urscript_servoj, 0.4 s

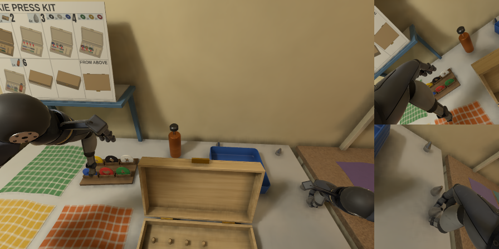R joints 62 86 -96 114 30 -48 84, 444 -455 15, 0 0 -100, 91 -42 0, 8, tips 15 31 124, 15 64 125, 6 44 65, -9 41 58, -21 40 52. L joints 58 59 -32 138 65 -106 58, 427 241 276, 0 0 -100, -100 0 0, 96, tips 15 12 123, 21 -106 124, 4 -106 125, -12 -107 122, -28 -104 102. Torso joints 686. Base. Head 1 38. Camera 136 2 610, 79 2 -62, 3 -100 0
servoj([1.0890, 1.5034, -1.6678, 1.9953, 0.5233, -0.8369, 1.4588]) # right
rq_move(235) # right
set_thumb([0.015, 0.031, 0.124]) # right
set_index([0.015, 0.064, 0.125]) # right
set_middle([0.006, 0.044, 0.065]) # right
set_ring([-0.009, 0.041, 0.058]) # right
set_little([-0.021, 0.040, 0.052]) # right
servoj([1.0128, 1.0357, -0.5629, 2.4064, 1.1291, -1.8434, 1.0204]) # left
rq_move(0) # left
set_thumb([0.015, 0.012, 0.123]) # left
set_index([0.021, -0.106, 0.124]) # left
set_middle([0.004, -0.106, 0.125]) # left
set_ring([-0.012, -0.107, 0.122]) # left
set_little([-0.028, -0.104, 0.102]) # left
set_torso([0.686])
set_base([0.000, 0.000, 0.0000])
set_head([0.0260, 0.6669])

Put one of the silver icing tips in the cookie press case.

servoj([1.0908, 1.5053, -1.6658, 1.9974, 0.5273, -0.8388, 1.4551]) # right
rq_move(255) # right
set_thumb([0.016, 0.047, 0.119]) # right
set_index([0.017, 0.048, 0.120]) # right
set_middle([0.006, 0.045, 0.062]) # right
set_ring([-0.010, 0.043, 0.055]) # right
set_little([-0.021, 0.041, 0.051]) # right
servoj([1.0177, 1.0335, -0.5623, 2.4046, 1.1322, -1.8474, 1.0201]) # left
